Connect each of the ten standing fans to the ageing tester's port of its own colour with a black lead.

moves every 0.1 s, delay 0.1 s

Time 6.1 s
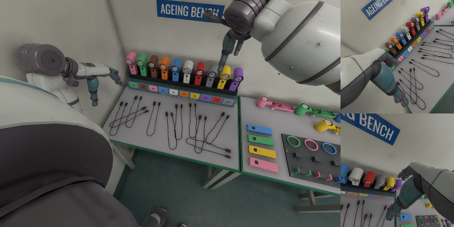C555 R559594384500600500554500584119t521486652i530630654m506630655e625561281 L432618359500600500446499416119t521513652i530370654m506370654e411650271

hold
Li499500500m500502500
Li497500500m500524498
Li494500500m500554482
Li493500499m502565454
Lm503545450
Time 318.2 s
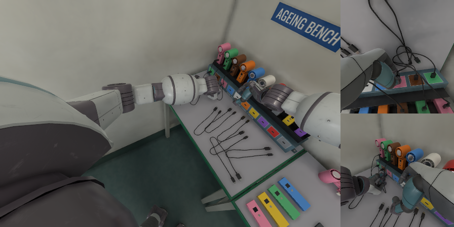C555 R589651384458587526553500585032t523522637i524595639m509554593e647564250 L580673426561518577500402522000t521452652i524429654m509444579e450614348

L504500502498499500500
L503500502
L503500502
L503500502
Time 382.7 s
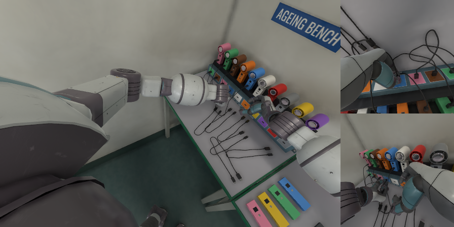C555 R597651369452571551573500568032t524522636i524595638m509554593e645597217 L591674413563519576500403524000t522451653i525430655m509445579e456603357

L507501504506501503500
L507501503502501501500
L507500504494500497500
L507500505498500499500
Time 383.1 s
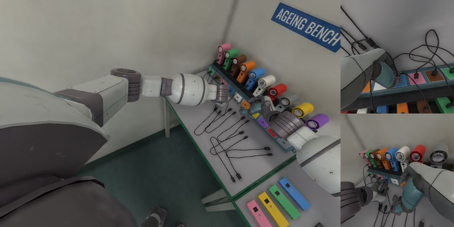C555 R597651369452571551573500568032t524522636i524595638m509554593e646597217 L591674413563519576500403524000t522451653i525430655m509445579e456603357

L507501504506501503500
L506502502502500501500
L506500502493499497500
L506500503498500499500
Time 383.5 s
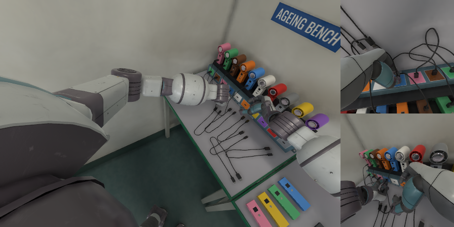C555 R597652369452571551573500568032t524522636i524595638m509554593e645597217 L592674413563518576501402522000t522451653i525430655m509445579e457603356

L506501503506502503500
L506501503502501501500
L506500503493499497500
L506500503498500499500
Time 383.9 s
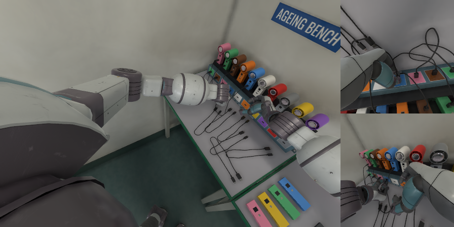C555 R597651369452571551573500568032t524522636i524595638m509554593e645597217 L592674413563519576500403524000t521451653i525430655m509445579e457603357

L506501503507501503500
L507501503502501501500
L507500503493499497500
L507500504498500499500
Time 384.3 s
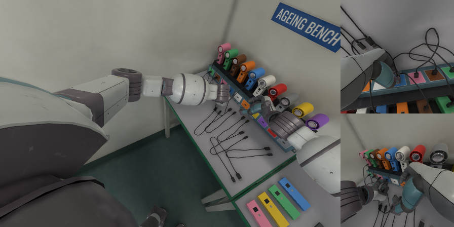C555 R597651369452571551573500568032t524522636i524595638m509554593e646597217 L592674413563519576500403524000t521451652i525430655m509445579e457603357

L507502503507501503500
L508501503502501501500
L508500504493500496500
L508500504498500499500
